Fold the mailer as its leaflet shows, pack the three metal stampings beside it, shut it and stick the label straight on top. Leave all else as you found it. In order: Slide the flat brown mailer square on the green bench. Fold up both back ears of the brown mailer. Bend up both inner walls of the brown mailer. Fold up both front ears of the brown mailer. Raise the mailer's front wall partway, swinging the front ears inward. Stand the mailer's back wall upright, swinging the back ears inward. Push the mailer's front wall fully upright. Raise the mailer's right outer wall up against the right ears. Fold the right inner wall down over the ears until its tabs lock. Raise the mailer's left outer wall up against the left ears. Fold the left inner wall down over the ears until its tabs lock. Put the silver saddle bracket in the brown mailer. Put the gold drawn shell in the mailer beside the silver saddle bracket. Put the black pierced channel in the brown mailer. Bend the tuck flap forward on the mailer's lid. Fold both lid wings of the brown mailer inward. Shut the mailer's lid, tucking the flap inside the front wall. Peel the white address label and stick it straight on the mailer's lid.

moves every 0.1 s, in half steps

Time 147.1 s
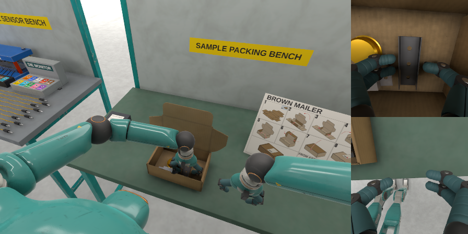C541 R551657332500597523593509465056t500462635i512536636m488536636e586557269 L510686374505599513594500465045t500531629i512470631m488469630e435610363

L500490500m500501501
L500476500
L499450497m500501500
L497426496
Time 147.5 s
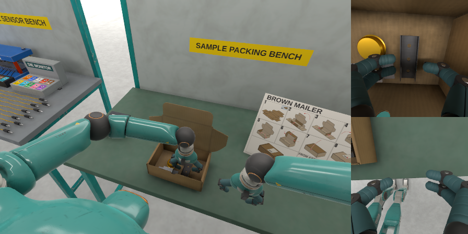C541 R551657332500597523593509465056t500462635i512536636m488536636e586557269 L510678374505599513594500465045t500531629i512470631m488469631e434607365

L497406492
L495404491
L496438494
L499478497
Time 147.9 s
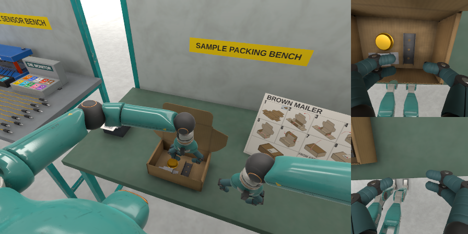C541 R551656332500597523593509465056t500462635i512536636m488536636e586557269 L509662372505599513594500465044t500531629i512470631m488470630e432597368

hold
hold
hold
hold
R501496512502512510500t500509495i500492495m500491495 L496482503501490498500t500494500i500505500m500505500
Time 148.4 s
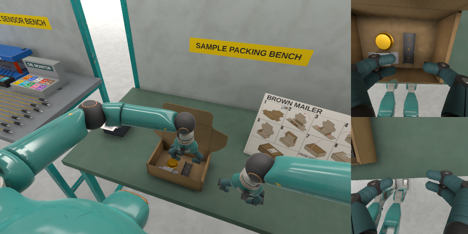C541 R551656332499597523593509464056t500463634i512536636m488536636e586557269 L509662372505599513594500466044t500531629i512470631m488470630e432597368

R501492525506524519500t500512495i500488495m500488495 L491464505499478497500
R503490530506530523500m500489496 L488454505500472496500i500505500
R504492529504528524500t500506498i500493498m500493498 L487456503499472497500t500497500i500504500m500504500
R504490529504528524500 L489454504499472497500t500501500i500501500m500500501
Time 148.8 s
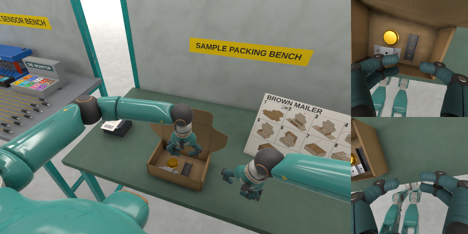C541 R552654338488595528580526446032t500474629i512524631m488524631e587558267 L506653373505599514599497485033t500525629i512475631m488475630e430593369

R501490530503528526500t500497502 L489454504497472496500t500500499i500502499m500502499
R501492530501528525500t500501500 L489456504498472495500t500499500i500501500m500502500
R503492530501528525500t500502500 L489456504500472496500t500498499i500503499m500503499
R502492528501528525500 L488456505499472497500t500494498i500506498m500506498
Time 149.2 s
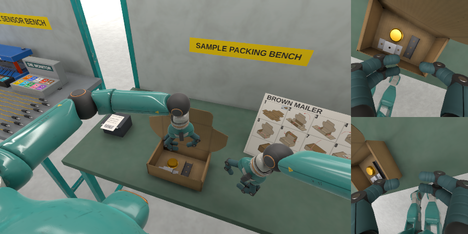C541 R552652345476592533561540431031t500475630i512523631m488523630e588561266 L504643374506599514600494506030t500525629i512477630m488477630e427589370

R502490528500526527500 L488456505499472497500t500499500i500501500m500501500
R504490529497526528500 L489454504498472495500t500500501i500499501m500499501
R503490530496526527500 L489456504498474495500t500502502
R501492530496526527500 L489456504499474497500
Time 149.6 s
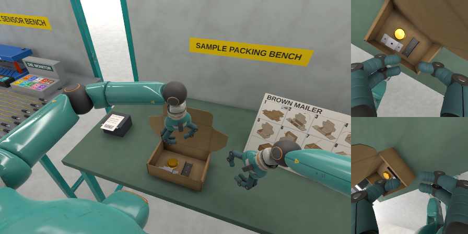C541 R552650351465586536537548421030t500476630i512523631m488523630e589564266 L502633375506599514596490526029t500524629i512478630m488478630e425584371

R501492530496526527500 L488456505499472497500
R502492528496524527500 L490456506497472496500
R502492528493524528500 L490458506497472496500
R501492530492524530500 L490460511500472496500
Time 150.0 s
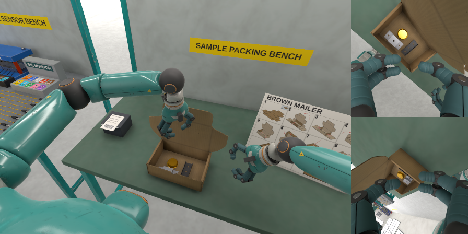C541 R552648357455580540512550414030t500476630i512523631m488523630e590568268 L500624376506599515588488546029t500524630i512477631m488477631e423579371

R503492530492522530500 L490464515500472496500
R503492530492522530500 L490470520497472496500
R501492530490522529500 L493472523497474496500
R501492530489520528500e497514519 L493476528500474496500
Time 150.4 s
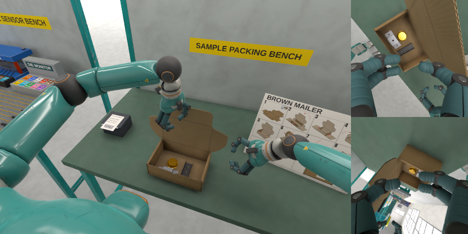C541 R553646364445572543487544411030t500476630i512523631m488523630e590573271 L498617380506599515577486563029t500524630i512477631m488477631e422576371

R501492530489520528500 L493480532500472496500
R501490530488520530500 L492486539500472496500
R504490529488518530500 L494486544500472496500
R501492530488518530500 L496488545500472496500
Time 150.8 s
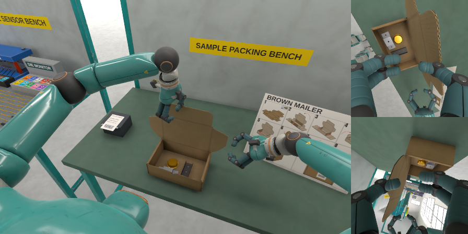C541 R553644370436563545466530411030t500476630i512523631m488523630e589577275 L496614389506599516561484578029t500524630i512477631m488477631e421574371

R501492530487518531500 L496490545498472495500
R501492530485516530500 L494490544498474495500
R503492530485514530500 L494490544500474496500
R503492530483514530500 L496490545500472496500
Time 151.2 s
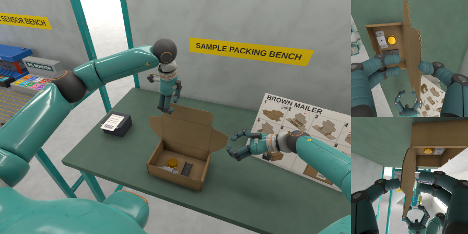C541 R553642377428552547451511413030t500476630i512523631m488523630e588582280 L495612399506599516544483588029t500524630i512477631m488477631e422573371

R502494528484514528500 L495492542499474497500
R501496516491508518500 L497494525499484497500
L498498508
hold
